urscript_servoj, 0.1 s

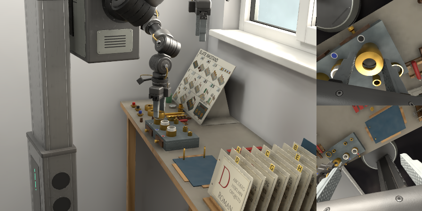R joints 143 15 -125 132 -43 27 -132, 381 -136 457, 0 0 -100, -45 -89 0, 110. L joints 73 20 -113 110 -67 -25 125, 383 145 89, 0 0 -100, 80 59 0, 48. Torso joints 896. Base. Camera -502 -1456 701, 46 84 -30, 88 -47 3
servoj([2.5026, 0.2689, -2.1893, 2.2972, -0.7590, 0.4791, -2.2969]) # right
rq_move(0) # right
servoj([1.2724, 0.3431, -1.9763, 1.9111, -1.1763, -0.4344, 2.1763]) # left
rq_move(143) # left
set_torso([0.896])
set_base([0.000, 0.000, 0.0000])

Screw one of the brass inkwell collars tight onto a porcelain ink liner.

servoj([1.2596, 0.3434, -1.9792, 1.8936, -1.1655, -0.4412, 2.1574]) # left
rq_move(156) # left
set_base([0.000, 0.000, -0.0001])
